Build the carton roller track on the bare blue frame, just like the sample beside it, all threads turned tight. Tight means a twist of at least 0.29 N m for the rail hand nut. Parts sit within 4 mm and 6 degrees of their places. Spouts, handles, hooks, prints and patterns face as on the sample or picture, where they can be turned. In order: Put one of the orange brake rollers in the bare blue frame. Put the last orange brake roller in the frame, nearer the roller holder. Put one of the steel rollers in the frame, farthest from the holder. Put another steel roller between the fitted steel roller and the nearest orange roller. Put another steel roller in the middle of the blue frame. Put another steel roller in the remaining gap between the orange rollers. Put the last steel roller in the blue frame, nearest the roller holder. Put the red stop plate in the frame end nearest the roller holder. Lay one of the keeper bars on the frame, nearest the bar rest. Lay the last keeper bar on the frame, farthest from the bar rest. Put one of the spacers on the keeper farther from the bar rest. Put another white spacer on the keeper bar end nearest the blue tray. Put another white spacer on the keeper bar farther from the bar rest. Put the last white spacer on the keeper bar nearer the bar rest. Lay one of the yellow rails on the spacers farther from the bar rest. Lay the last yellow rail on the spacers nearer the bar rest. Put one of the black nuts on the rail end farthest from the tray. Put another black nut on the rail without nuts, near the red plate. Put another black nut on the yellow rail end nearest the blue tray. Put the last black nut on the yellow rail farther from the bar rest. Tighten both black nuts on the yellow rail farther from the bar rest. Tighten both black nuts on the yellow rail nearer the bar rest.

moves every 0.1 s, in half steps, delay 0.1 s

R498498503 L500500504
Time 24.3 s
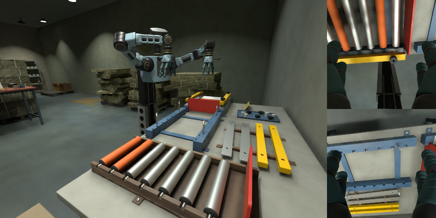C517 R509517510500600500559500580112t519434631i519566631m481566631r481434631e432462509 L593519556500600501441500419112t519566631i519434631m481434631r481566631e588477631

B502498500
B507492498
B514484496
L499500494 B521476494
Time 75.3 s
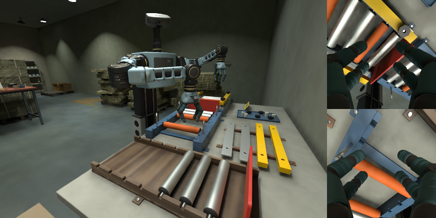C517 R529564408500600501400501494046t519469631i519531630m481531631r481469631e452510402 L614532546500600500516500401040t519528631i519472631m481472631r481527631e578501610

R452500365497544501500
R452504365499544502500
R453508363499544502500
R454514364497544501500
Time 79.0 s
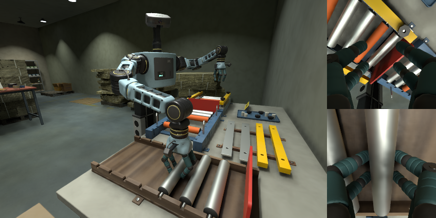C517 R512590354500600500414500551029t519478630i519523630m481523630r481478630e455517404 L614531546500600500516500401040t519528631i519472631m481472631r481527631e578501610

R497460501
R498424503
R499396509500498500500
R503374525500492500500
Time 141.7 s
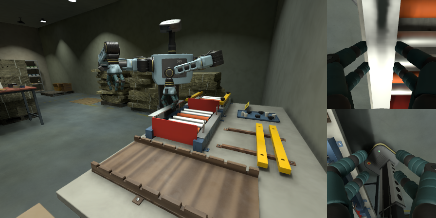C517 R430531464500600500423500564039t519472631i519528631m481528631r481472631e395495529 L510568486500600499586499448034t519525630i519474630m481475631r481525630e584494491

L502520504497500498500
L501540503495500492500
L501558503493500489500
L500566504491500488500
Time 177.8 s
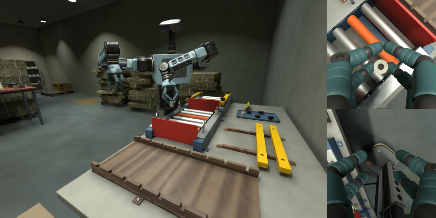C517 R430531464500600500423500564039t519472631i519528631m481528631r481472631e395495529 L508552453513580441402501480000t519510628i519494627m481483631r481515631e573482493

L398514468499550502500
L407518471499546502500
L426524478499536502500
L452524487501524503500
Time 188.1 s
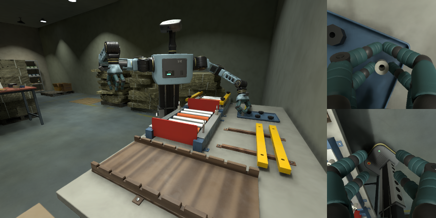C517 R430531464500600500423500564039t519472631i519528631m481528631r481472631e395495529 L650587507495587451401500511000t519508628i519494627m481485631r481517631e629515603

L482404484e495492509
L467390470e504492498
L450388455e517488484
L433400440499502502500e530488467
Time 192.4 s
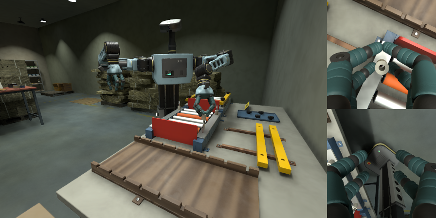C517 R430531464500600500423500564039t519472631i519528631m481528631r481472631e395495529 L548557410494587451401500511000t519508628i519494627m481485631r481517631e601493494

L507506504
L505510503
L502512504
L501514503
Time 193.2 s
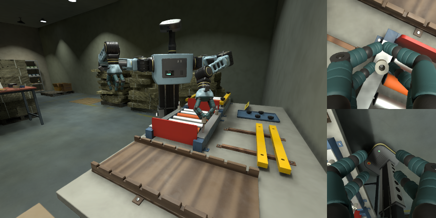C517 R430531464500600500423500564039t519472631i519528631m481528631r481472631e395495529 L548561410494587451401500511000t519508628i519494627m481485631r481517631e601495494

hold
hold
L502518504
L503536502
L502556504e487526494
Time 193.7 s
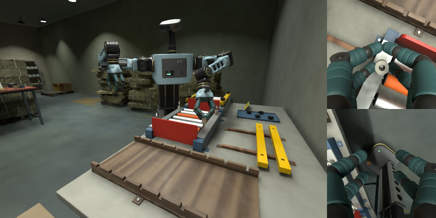C517 R430531464500600500423500564039t519472631i519528631m481528631r481472631e395495529 L549563411494587451401500511000t519508628i519494627m481485631r481517631e601496494

L501564503e484528495
L501558503
L501544503i500501500m500512496
L502526504t500505501i500495501m500506497r500493497
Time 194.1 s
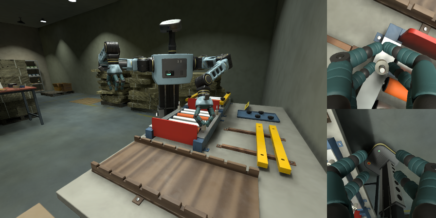C517 R430531464500600500423500564039t519472631i519528631m481528631r481472631e395495529 L549573410494587451401500511000t519508628i519494627m481485631r481517631e599501493

L502512504t500514503i500485504m500494500r500504500
Lt500520503i500478504m500487501r500512501
Lt500517502i500481503m500486501r500513501
hold
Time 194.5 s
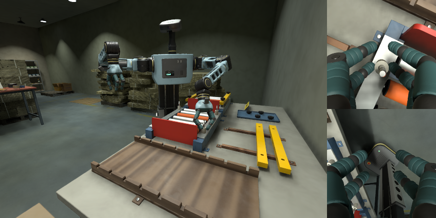C517 R430531464500600500423500564039t519472631i519528631m481528631r481472631e395495529 L549575411494587451401500511029t519524631i519479631m481477631r481523631e598501493

Li500494500m500495500r500505500
Lt500501500
hold
L502490504
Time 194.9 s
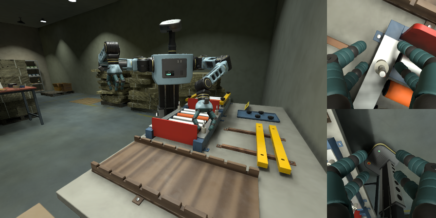C517 R430531464500600500423500564039t519472631i519528631m481528631r481472631e395495529 L549575410494587451401500511043t519530631i519470631m481470631r481530631e598501493

L502474504
L501446503
L502414501
L501402503
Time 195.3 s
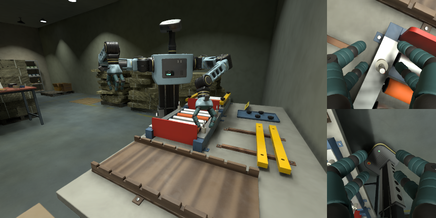C517 R430531464500600500423500564039t519472631i519528631m481528631r481472631e395495529 L549568410494587451401500511044t519530631i519470631m481470631r481530631e600498494

L502408504
L502434504
L503462502
hold
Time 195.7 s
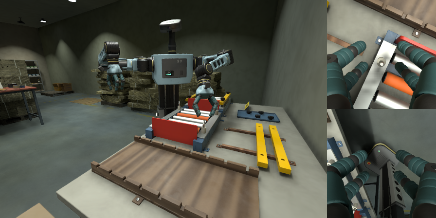C517 R430531464500600500423500564039t519472631i519528631m481528631r481472631e395495529 L549556411494587451401500511044t519530631i519470631m481470631r481530631e602492495

hold
L501498503
hold
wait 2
B503497500
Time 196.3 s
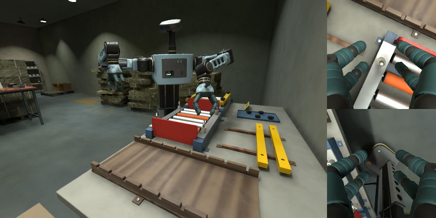C517 R430531464500600500423500564039t519472631i519528631m481528631r481472631e395495529 L549555410494587451401500511044t519530631i519470631m481470631r481530631e601492495

B512489501
B525479502
B535471502
B539467502
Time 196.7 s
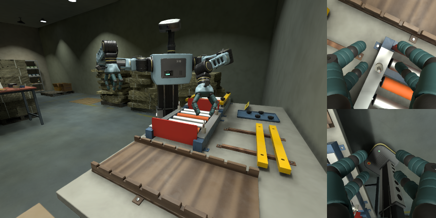C517 R426531455500600499423500564039t519472631i519528631m481528631r481472631e389495518 L544555402494587450401499511044t519530631i519470631m481470631r481530631e596492485

B537468502
B530475501
B518485501
hold
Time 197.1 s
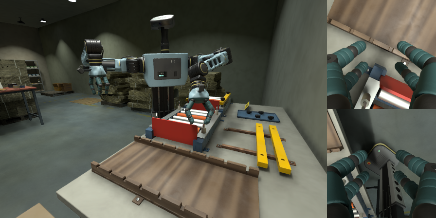C517 R416532436501600501423500564039t519472631i519528631m481528631r481472631e381495504 L535556384495587451401500510044t519530631i519470631m481470631r481530631e589492470

hold
hold
hold
hold
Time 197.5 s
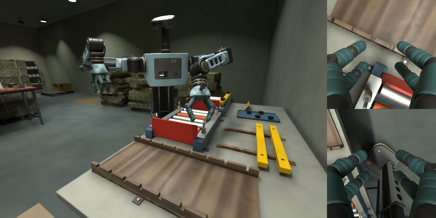C517 R418531439500600499423500564039t519472631i519528631m481528631r481472631e381495503 L537555387494587450401499510044t519530631i519470631m481470631r481530631e588492471

hold
hold
hold
hold
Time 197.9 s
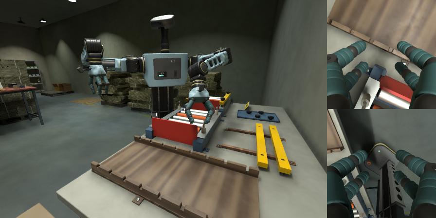C517 R417532438500600500423500564039t519472631i519528631m481528631r481472631e381495503 L536555386495587451401500510044t519530631i519470631m481470631r481530631e588492471

hold
hold
hold
hold
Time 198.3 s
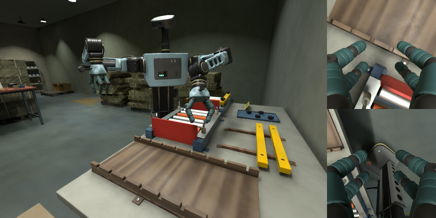C517 R417531438500600500423500564039t519472631i519528631m481528631r481472631e381495503 L536555386495587451401500510044t519530631i519470631m481470631r481530631e588492470

L516492508503502499500
L535486512506504499500t500499500i500502500m500502500r500498500
L564484518509508496500i500501500m500501500r500499500
L591484523515512495500
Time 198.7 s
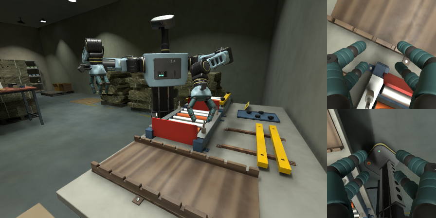C517 R417531438500600500423500564039t519472631i519528631m481528631r481472631e381495503 L540554387495588453401500512042t519529631i519471631m481471631r481529631e591491472

L614488528520516491500
L628490532522518490500
L634494533523520489500
L636496534523520489500
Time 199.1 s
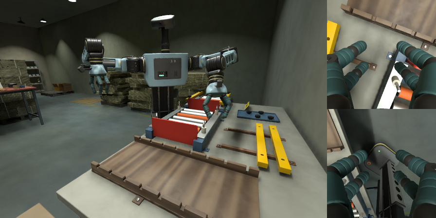C517 R417531438500600500423500564039t519472631i519528631m481528631r481472631e381495503 L560552392495593464403503522042t519529631i519471631m481471631r481529631e602491478

L636498534522520488500
L636502534523518486500
L636506534523518486500
L635514536523518486500
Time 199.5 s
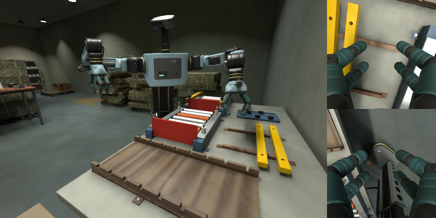C517 R417531438500600500423500564039t519472631i519528631m481528631r481472631e381495503 L583553397498597476406506533042t519529631i519471631m481471631r481529631e609491483

L633524535521518485500
L630538533519518484500
L619556531518518483500
L607576528517516484500
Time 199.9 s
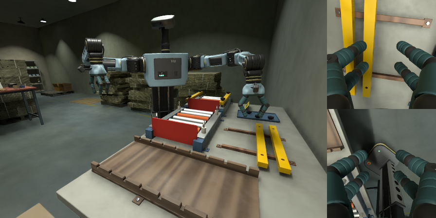C517 R417531438500600500423500564039t519472631i519528631m481528631r481472631e381495503 L604558403504599488411510544042t519529631i519471631m481471631r481529631e612494485

L586594525513512487500e492538490
L564604518510508492500e487544487
L539596512504506493500e485538486
L519576507e486534489
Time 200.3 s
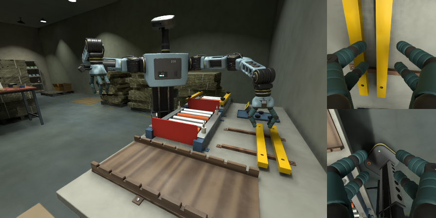C517 R417531438500600500423500564039t519472631i519528631m481528631r481472631e381496503 L616575406509599494414511550042t519529631i519471631m481471631r481529631e611501484

L509546505
hold
hold
hold
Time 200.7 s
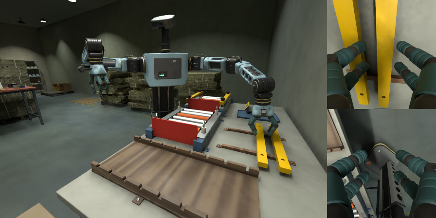C517 R417531438500600500423500564039t519472631i519528631m481528631r481472631e381495503 L617580406510599494415512551042t519529631i519471631m481471631r481529631e610503483

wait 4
L498498503
hold
hold
L501500503
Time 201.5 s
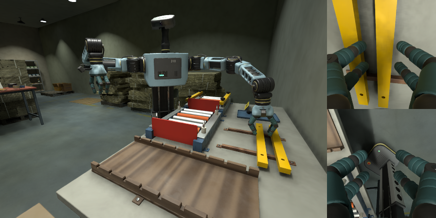C517 R417531438500600500423500564039t519472631i519528631m481528631r481472631e381495503 L617580406510599494415512551042t519529631i519471631m481471631r481529631e610503484

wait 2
L500514504502500501500
L500528507
L499540506
L500542504
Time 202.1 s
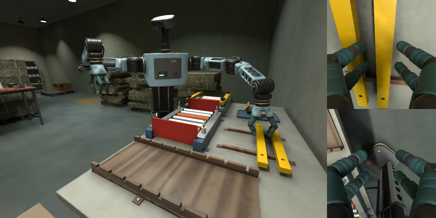C517 R417531438500600500423500564039t519472631i519528631m481528631r481472631e381495503 L617583407510599494415511551042t519529631i519471631m481471631r481529631e609505483

L500540504
L501532503t500494500i500506500m500506500r500493500
L501522503t500497499i500504499m500504499r500496499
L501512503t500489497i500516496m500517495r500483495
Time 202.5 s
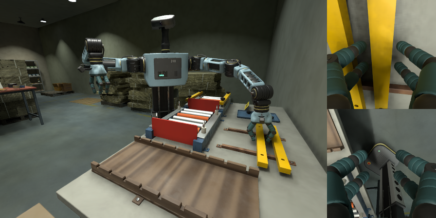C517 R417531438500600500423500564039t519472631i519528631m481528631r481472631e381495503 L617589407510599495415511551040t519528631i519472631m481472631r481528631e608508482

Lt500495500i500505500m500505500r500494500
Li500500501m500500501r500501501
Lt500494499i500511497m500512497r500488497
Lt500485494i500527489m500527489r500474489
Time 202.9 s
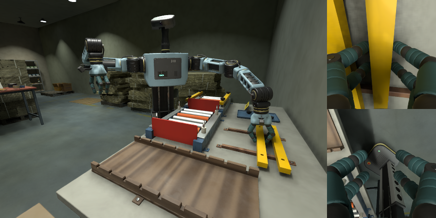C517 R417531438500600500423500564039t519472631i519528631m481528631r481472631e381495503 L617591407510599494415511551029t519522631i519477631m481477631r481523631e608509482

Lt500478489i500537480m500537480r500464481
Li500536481
L501490503t500479491m500535481
L500474504
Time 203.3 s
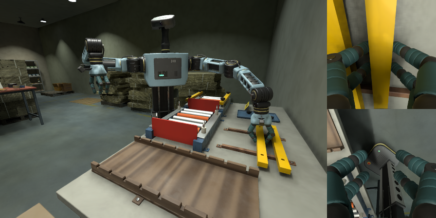C517 R417531438500600500423500564039t519472631i519528631m481528631r481472631e381495503 L617591407510599495415511551025t519520629i519479630m481479630r481521630e608509482

L493446507
L484416514
L468394525
L450386540
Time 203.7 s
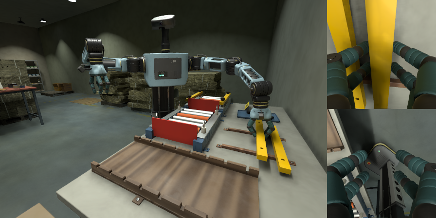C517 R417531438500600500423500564039t519472631i519528631m481528631r481472631e381495503 L615580408510599494415512551025t519520629i519479630m481479630r481521630e612502485

L429396555
L413412566
L400430575
L392448579
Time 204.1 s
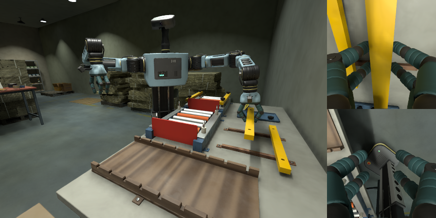C517 R417531438500600500423500564039t519472631i519528631m481528631r481472631e381495503 L604565416510599494415512551025t519520629i519479630m481479630r481521630e618495491

L390462583e512474522
L387474585e506478513
L386484587e500478504
L383492588
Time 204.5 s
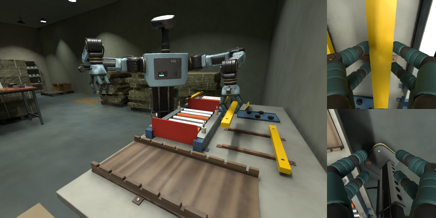C517 R417531438500600500423500564039t519472631i519528631m481528631r481472631e381495503 L583559431511599494415512551025t519520629i519479630m481479630r481521630e621489496

L383496588
L383498588
L383498588
L383498588501500503500
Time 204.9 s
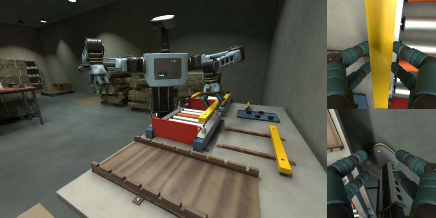C517 R417531438500600500423500564039t519472631i519528631m481528631r481472631e381495503 L563559445511599494415512551025t519520629i519479630m481479630r481521630e618487493

L383500588
L383500588
L383500588e429486440
L383500588
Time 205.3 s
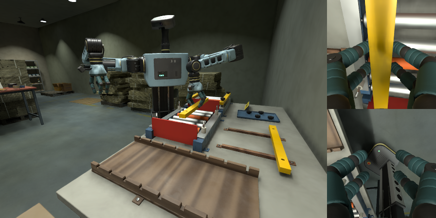C517 R417531438500600500423500564039t519472631i519528631m481528631r481472631e381495503 L544559459511599494415512551025t519520629i519479630m481479630r481521630e609486484

L383500588
L385500589
L386502587
L387504588
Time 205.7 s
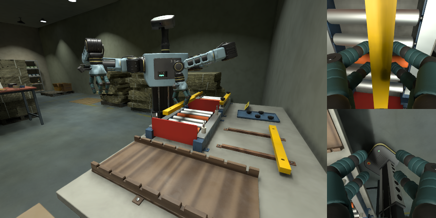C517 R417531438500600500423500564039t519472631i519528631m481528631r481472631e381495503 L524559472511599494415513551025t519520629i519479630m481479630r481521630e592484474

L401510578
L423516561
L450516540
L475510522
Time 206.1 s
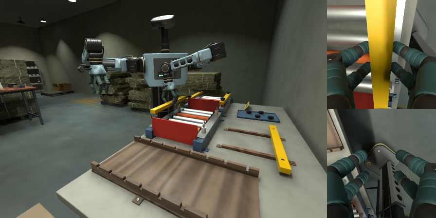C517 R417531438500600500423500564039t519472631i519528631m481528631r481472631e381495503 L510561483511599494415513551025t519520629i519479630m481479630r481521630e576486468

hold
hold
hold
hold
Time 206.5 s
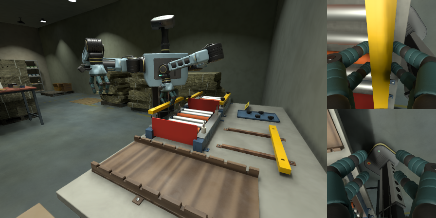C517 R417531438500600500423500564039t519472631i519528631m481528631r481472631e381495503 L509562483510599494415512551025t519520629i519479630m481479630r481521630e575487468

L500500504502500501500
L502502504
L505504503
L507508504
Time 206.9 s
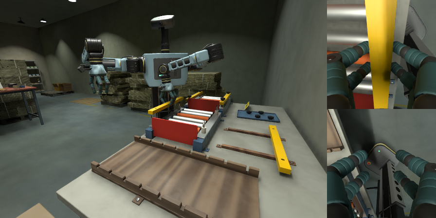C517 R417531438500600500423500564039t519472631i519528631m481528631r481472631e381495503 L509562484510599495415511551025t519520629i519479630m481479630r481521630e575487468

L504510505t500480492m500535480
L502512504
L501512503
L501514503
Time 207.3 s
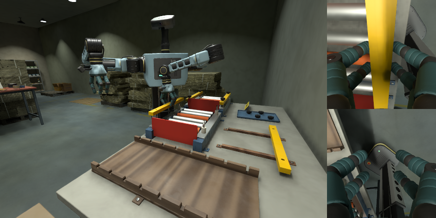C517 R417531438500600500423500564039t519472631i519528631m481528631r481472631e381495503 L509564484510599495415511551025t519521630i519479630m481479630r481521630e575488468

hold
L503506502
hold
hold
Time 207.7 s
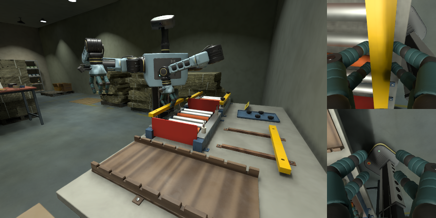C517 R417531438500600500423500564039t519472631i519528631m481528631r481472631e381495503 L509566484510599495415511551025t519521630i519479630m481479630r481521630e575489468

hold
L501498503
hold
L501508503
L501524503
L501534503
L502536504t500481493i500533482m500534482r500467483
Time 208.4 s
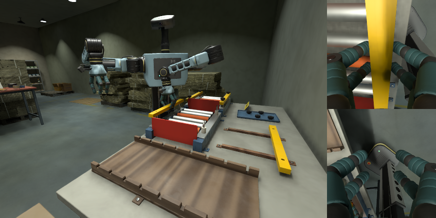C517 R417531438500600500423500564039t519472631i519528631m481528631r481472631e381495503 L509568484510599495415511551025t519521630i519479630m481479630r481521630e574490467

L502528504500500500500t500491497i500517494m500517494r500483494
L502516504t500501500i500499500m500499500r500501500
Lt500502500i500498500m500498500r500502500
L501502503t500504500i500496500m500496500r500504500
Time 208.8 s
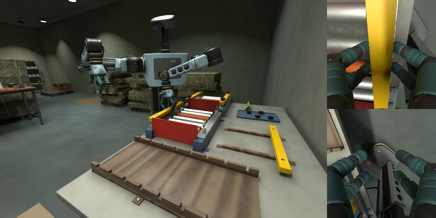C517 R417531438500600500423500564039t519472631i519528631m481528631r481472631e381495503 L509573484510599495415511551029t519522630i519478630m481478631r481523631e573492467

Li500496500m500496500
L502500501
Lt500502500i500497500m500497500r500503500
Lt500502501r500503500
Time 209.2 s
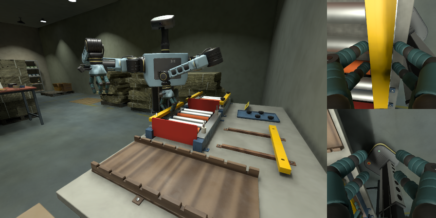C517 R417531438500600500423500564039t519472631i519528631m481528631r481472631e381495503 L509573484510599495415511551035t519526630i519474630m481474631r481525631e573492467

Lt500502501i500498500m500498500
Lt500502501
L502500504
hold
hold
L503500502i500499501
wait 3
L501488503
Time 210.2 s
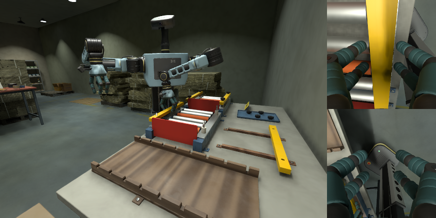C517 R417531438500600500423500564039t519472631i519528631m481528631r481472631e381495503 L509573484510599495415511551042t519528631i519471631m481472631r481528631e573492467

L501474503
L501454503
L503442502
L503442502
